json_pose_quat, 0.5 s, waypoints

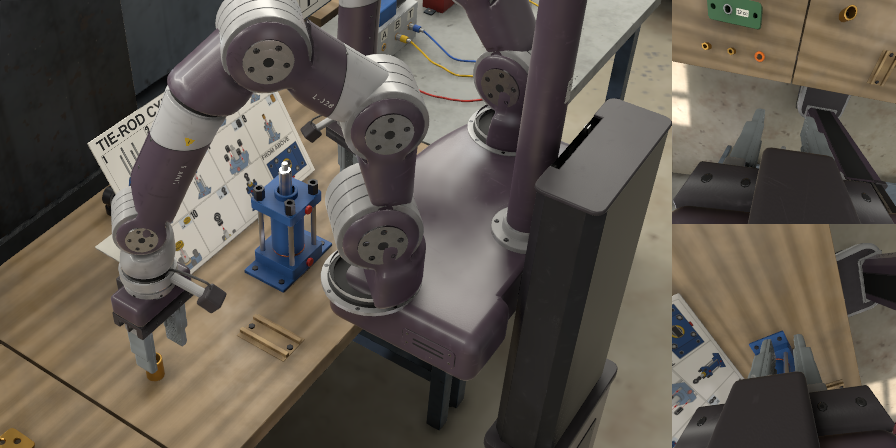R 349 -198 151, -1 0 -100, -98 22 1, 25. L 256 385 303, 0 0 -100, 0 -100 0, 46. Base. Camera -432 974 1321, 42 -60 -67, -82 -57 0
{"right": {"position": [0.349, -0.198, 0.151], "rotation": [0.002, 0.625, -0.781, -0.003], "gripper": 0.025}, "left": {"position": [0.256, 0.385, 0.303], "rotation": [0.002, -1.000, 0.001, -0.002], "gripper": 0.046}, "base": [0.000, 0.000, 0.000]}

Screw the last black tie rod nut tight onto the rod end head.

{"right": {"position": [0.347, -0.197, 0.152], "rotation": [0.002, 0.625, -0.781, -0.001]}, "left": {"position": [0.254, 0.387, 0.302], "rotation": [0.000, -1.000, 0.001, -0.003]}, "base": [0.028, -0.046, 0.082]}
